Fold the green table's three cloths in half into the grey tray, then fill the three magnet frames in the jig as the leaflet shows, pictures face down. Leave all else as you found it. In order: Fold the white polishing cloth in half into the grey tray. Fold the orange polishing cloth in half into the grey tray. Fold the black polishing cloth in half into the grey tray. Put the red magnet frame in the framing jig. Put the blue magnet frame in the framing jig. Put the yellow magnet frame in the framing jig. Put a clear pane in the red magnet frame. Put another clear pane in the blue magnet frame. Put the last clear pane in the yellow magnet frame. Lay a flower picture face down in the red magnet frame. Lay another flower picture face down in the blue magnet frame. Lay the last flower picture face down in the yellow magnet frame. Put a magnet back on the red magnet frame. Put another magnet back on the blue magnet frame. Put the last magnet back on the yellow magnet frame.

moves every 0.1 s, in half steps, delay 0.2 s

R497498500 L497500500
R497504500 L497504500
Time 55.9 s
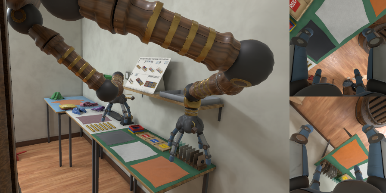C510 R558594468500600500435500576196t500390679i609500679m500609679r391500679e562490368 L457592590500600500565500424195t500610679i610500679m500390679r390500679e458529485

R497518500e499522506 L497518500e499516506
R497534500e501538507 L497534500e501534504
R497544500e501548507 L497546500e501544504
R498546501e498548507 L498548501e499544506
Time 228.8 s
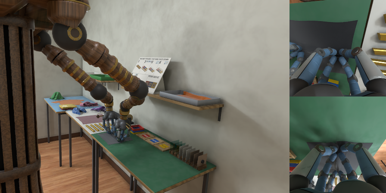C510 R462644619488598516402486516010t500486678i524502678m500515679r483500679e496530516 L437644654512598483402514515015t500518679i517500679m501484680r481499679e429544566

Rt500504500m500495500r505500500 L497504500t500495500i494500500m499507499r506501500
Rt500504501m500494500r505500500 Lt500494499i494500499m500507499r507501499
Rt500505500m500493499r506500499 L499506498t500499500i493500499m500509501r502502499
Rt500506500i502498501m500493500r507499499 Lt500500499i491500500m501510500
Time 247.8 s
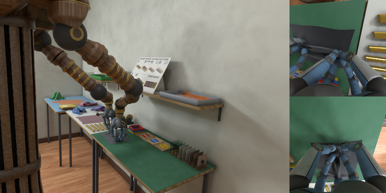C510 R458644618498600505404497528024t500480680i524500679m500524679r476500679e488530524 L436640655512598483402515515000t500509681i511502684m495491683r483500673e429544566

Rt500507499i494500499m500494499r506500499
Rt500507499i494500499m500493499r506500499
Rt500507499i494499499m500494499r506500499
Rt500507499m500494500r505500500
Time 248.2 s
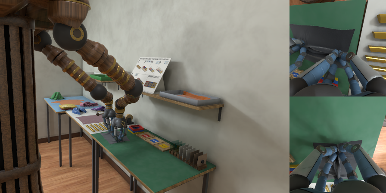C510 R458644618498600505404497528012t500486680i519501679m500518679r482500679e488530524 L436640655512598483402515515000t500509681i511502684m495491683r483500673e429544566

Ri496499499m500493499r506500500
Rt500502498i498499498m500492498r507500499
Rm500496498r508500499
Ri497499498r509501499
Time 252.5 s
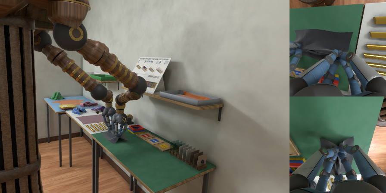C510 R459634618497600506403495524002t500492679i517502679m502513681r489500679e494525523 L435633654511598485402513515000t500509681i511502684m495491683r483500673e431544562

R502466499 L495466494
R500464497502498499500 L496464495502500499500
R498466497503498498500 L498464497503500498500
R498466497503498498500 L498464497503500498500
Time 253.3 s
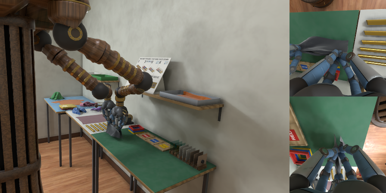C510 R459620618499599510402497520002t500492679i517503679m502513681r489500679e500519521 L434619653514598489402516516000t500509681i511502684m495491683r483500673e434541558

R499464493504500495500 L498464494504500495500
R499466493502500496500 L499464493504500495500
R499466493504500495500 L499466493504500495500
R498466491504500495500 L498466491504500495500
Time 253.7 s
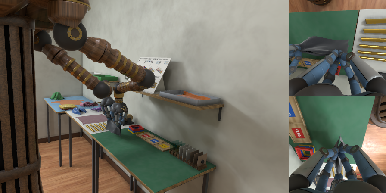C510 R459611617503599513402500520002t500492679i517503679m502513681r489500679e504514520 L434611652518598492403519517000t500509681i511502684m495491683r483500673e436539555

R498466491504500495500 L498466491502500496500e498502494
R498466491504500495500 L498466491502500496500e495506494
R499470493502500496500 L499470493504500495500t500482490i471498485m505528485r504500498e495508494
R499476493502500496500 L498476494t500483490i473498485m505526486r503500498e495510496
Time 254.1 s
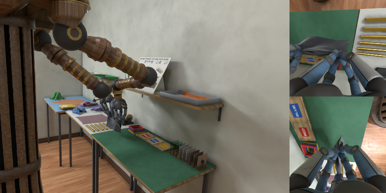C510 R459604616507598516402504520002t500492679i517503679m502513681r489500679e507511519 L434603651522597494404522517000t500509681i511502684m495491683r483500673e436539552

R498482494 L499482496502500499500
R499488496502500499500 L500486497502500499500r503500499
R500492497
Li473499486
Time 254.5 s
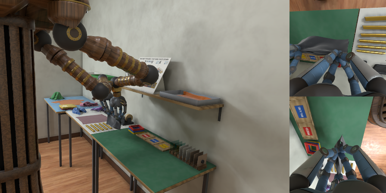C510 R459600615509598517402505520002t500492679i517503679m502513681r489500679e508509518 L434599651523597496404524517000t500509681i511501684m495491683r483499673e435540551

hold
L498498497
hold
hold
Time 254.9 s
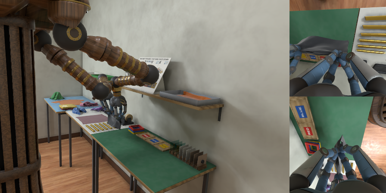C510 R459600615509598517402505520002t500492679i517503679m502513681r489500679e508509518 L434599650524597496404524517000t500509681i511501684m494491683r483499673e435540551

hold
hold
hold
hold
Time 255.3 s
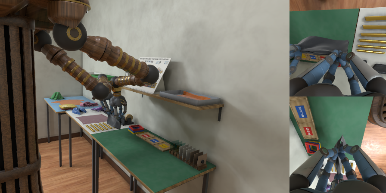C510 R459600615509598517402505520002t500492679i517503679m502513681r489500679e508509518 L434599650524597496404524517000t500509681i511501684m494491683r483499673e435540551

hold
hold
R501492492502500499500 L502492493502500499500
R505484484e511488494 L506484485
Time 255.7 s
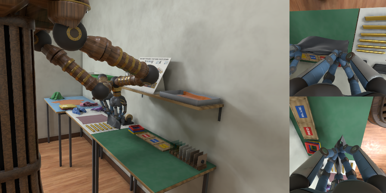C510 R459600615509598517402505520002t500492679i517503679m502513681r489500679e508509518 L434599650523597496404524517000t500509681i511501684m494491683r483499673e435540551

R510474474502500496500 L510474474502502496500
R515466468502500496500 L514466466502502496500
R519460460502500496500 L518458458502500496500
R522454453502500496500 L523454452504500495500t500482490i471499484m506528484r504501498e517478454
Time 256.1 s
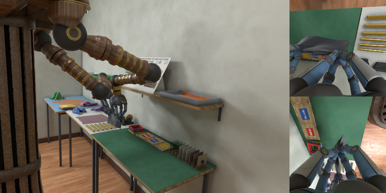C510 R461595611511598519402507521002t500492679i517503679m502513681r489500679e513506514 L436594646526597497405526518000t500509681i511501684m494491683r483499673e436539546

R525452448504500495500 L526454449504500495500e525464450
R528454448504500495500 L528456448502500496500t500480488i467499481m506532481r507501496e522464450
R528458448502500496500 L528456448502500496500t500481489i469500483m506531483r506501497e519464450
R529460450502500496500 L526456449502500496500t500484491i473500486m506527486r503501499e519462450
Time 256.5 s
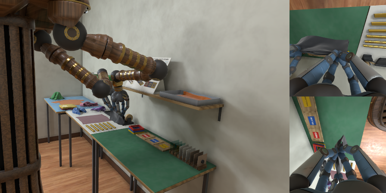C510 R467585600515596522403510521002t500492679i517503679m502513681r489500679e521501505 L442585635529596500406529519000t500508681i511500684m494490684r483499673e440533534

R528460451502500496500 L528458451502500496500e521456448
R528460448501500494500 L529460450502500496500e520450447
R530460447501500494500 L531462448502500496500e520442444
R531462448 L531462448503502498500e517438441
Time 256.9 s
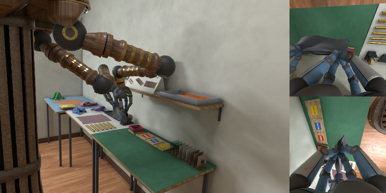C510 R474576589518595524403513521002t500492679i517503679m502513681r489500679e528495494 L449575624533594502407532519000t500509681i511501684m494491683r483499673e445524521

R531462448502500496500 L531462448503502498500e514436443
R531462448 L531462448502500496500e507442444
R531462448502500496500 L531462448e497458444
R530462451502500496500 L531462448502500499500e489472443
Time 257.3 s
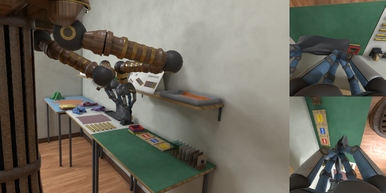C510 R481568577520594526403515521002t500492679i517503679m502513681r489500679e534489481 L457567613536593504408534520000t500509681i511501684m494491683r483499673e447510507

R530462451501502494500 L530462451502500496500e487476447
R530462451 L530462451502500496500e485476448
R530462451502500496500 L532462453502500496500e482476448
R532462450502500496500 L533462451502500496500e481476449
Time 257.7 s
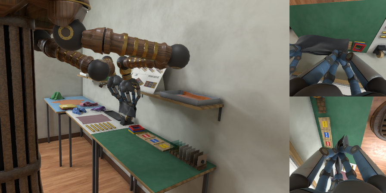C510 R489559566523593527404518522002t500492679i517503679m502513681r489500679e537483468 L464559601537593506409536521000t500509681i511501684m494491683r483499673e444504494

R530462451502500496500 L532460450502500496500e479476450
R532460453502500496500 L532462453502500496500
R532460453 L533460454502500496500e473500458
R533460454500500497500 L532460453502500496500e469518466
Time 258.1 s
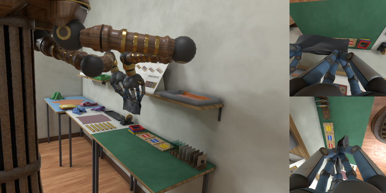C510 R496551555526592529404520522002t500492679i517503679m502513681r489500679e539477452 L472550591540591508410538521000t500509681i511501684m494491683r483499673e439499482

R533460454502500496500 L532460453502502496500e471510462
R532460453502500496500 L533460454502502496500t500480489i469499483m506530483r506501497e476496466
R533458454502500496500 L533458454502500496500t500482489i471499484m506528484r505501497e475504471
R533458454502500496500 L533460454502500496500t500483491i473499486m506526486r503501499e475502471
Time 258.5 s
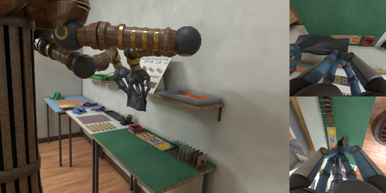C510 R504543546527591531405521522002t500492679i517503679m502513681r489500679e539472440 L479543581542590509411539522000t500509681i511501684m494491683r483499673e433501476

R534458456502502496500 L533460454502500496500t500482489i471499484m506528484r505501497e478502474
R531458455502500496500 L533458454502500496500t500483491i473499486m506526486r503500499e480504480
R532458457502500496500 L532458457502500496500r503500498e482508483
R534458456502500496500 L534458456502502496500e484510489
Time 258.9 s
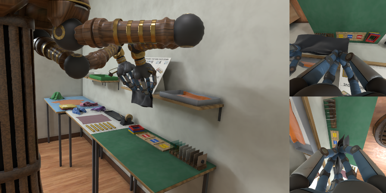C510 R513533535530590532405524523002t500492679i517503679m502513680r489500679e535464419 L488533570544589511412541523000t500509681i511501684m494491683r483500674e426501468

R535458457502500496500 L534458459502502496500e488514494
R537456459 L537458459502500496500e491508495
R538456461502500496500 L538458461502500496500t500482489i471499484m506528484r506500497e495506496
R539456462 L539456462502500496500t500483490i473499486m506526486r504500498e499500498
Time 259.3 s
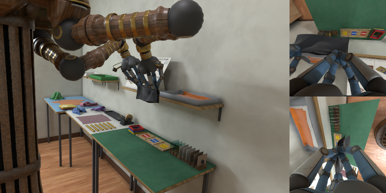C510 R521524525532588534406526523001t500492679i517503679m502513680r489500679e528458403 L497524560546588513413543524000t500508682i511501684m494491683r482500674e423503466

R540458464502502496500 L541456465502500496500t500482489i471499484m506528484r506500497e502502503
R543456467 L544456468501500494500t500483490i473499485m506526486r504500498e508498507
R548456473502500496500 L546458474501502494500t500482489i471499484m506528484r505500497e514498512
R550458479 L550458479502502496500t500479488i467499481m506532482r508500496e520500520
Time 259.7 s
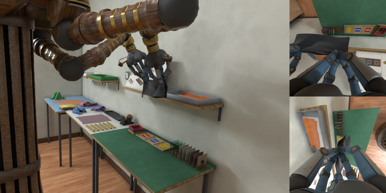C510 R531515517534587535407527524001t500492679i517503679m502513680r489500679e520454390 L507514552548586514414544524000t500509681i511501684m494491683r483500673e424503466

R555462490502500496500 L554462491502500496500t500477486i463499478m506535479r511500494e526492523
R560468502 L557468501t500474484i459499474m506539475r514500491e530482525
R561476513 L561476513t500472482i456499471m506543471r517500489e535476529
R562484521502500499500 L563484522500502497500t500470480i453499468m506546468r519501487e535478531
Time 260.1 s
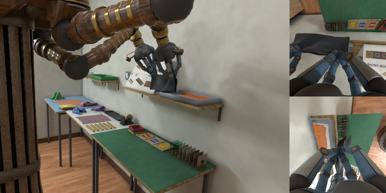C510 R544506515536586536407529524001t500492679i517503679m503513680r489500679e517453386 L520506550550585515414545525000t500508681i511501684m494491683r484499673e429501471

R561492526 L560492529e534480534
R559496530 L559496533500500497500e534482537
R557500534 L555500535e533484540
R555502535502502496500 L554504537e533486543
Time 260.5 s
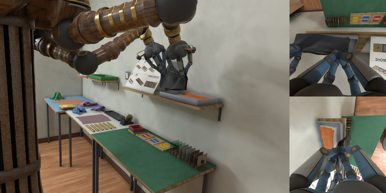C510 R558505520536586536407528523001t500492679i517503679m503513680r489500679e521453392 L534504555550585515415546525000t500508681i510500684m494491683r484499672e437496479

R547504532 L547506534e528490539
R536504527500500497500 L539504531e523494536
R526502520 L527502522500500497500e516496528
R515502513 L515502516e511496517
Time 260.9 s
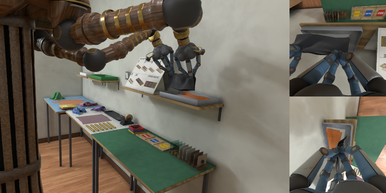C510 R570506527537586537407529524001t500492679i517503679m503513680r489500679e526454400 L546506563550585515415546525000t500508681i510500684m494491683r484499672e443493487

Lt500472482i456500471m506543471r516501490
R497498500 Lt500478487i465500480m506534480r508501496
L496496501t500483491i473500486m506526486r502501500
Lr502501499
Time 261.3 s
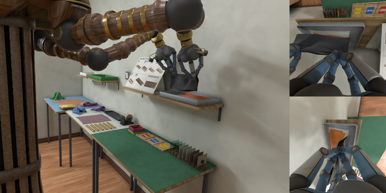C510 R573507529537585537408530524001t500492679i517503679m503513680r489500679e527455401 L548506565551585515415546525000t500508681i510500684m494491683r484499673e445492489

R497498502
hold
hold
hold
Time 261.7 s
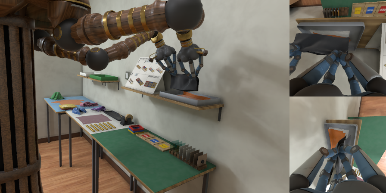C510 R573507529537585537408530524001t500492679i517503679m503513680r489500679e527455402 L548506565551585515415546525000t500508682i511500684m494491683r483500673e445492489

hold
hold
R496496501
R494496502 L494498502
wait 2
